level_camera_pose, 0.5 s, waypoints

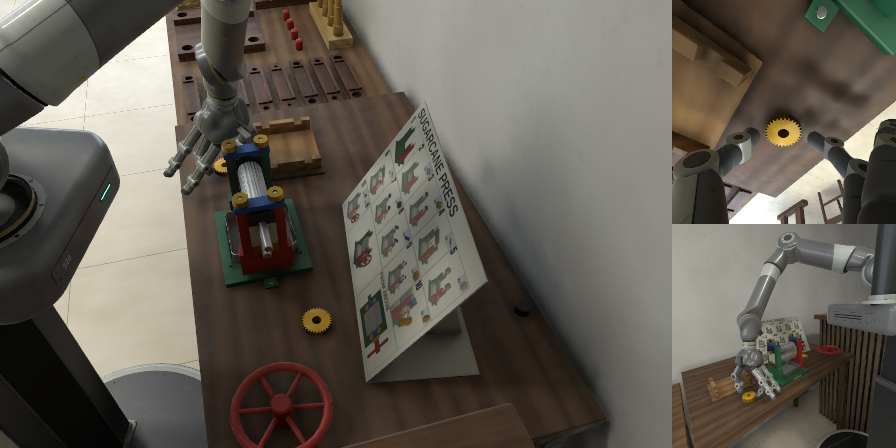R -254 809 966, -15 98 14, -71 0 -70, 63, tips 0 -44 176, 30 122 159, 0 42 178, -30 124 157. Base. Camera 845, 0 73 69, 100 0 0
R437702491485598514429500430063t500500500i500500500m500500500r500500500 B500500500

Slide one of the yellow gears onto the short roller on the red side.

R436706492485598515429500430064i500503497
